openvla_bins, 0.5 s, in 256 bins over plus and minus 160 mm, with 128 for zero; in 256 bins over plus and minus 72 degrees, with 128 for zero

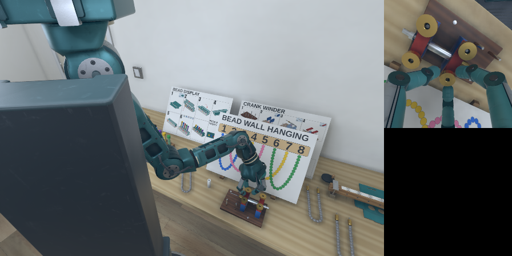R 231 253 794, 2 84 55, -88 -25 41, 29, tips 0 -23 152, 20 11 152, -20 11 153. Base. Camera 738, -3 -83 -56

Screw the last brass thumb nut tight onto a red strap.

128 128 128 127 100 109 13 128 131 127 124 126 127 132 126 127 128 128 128
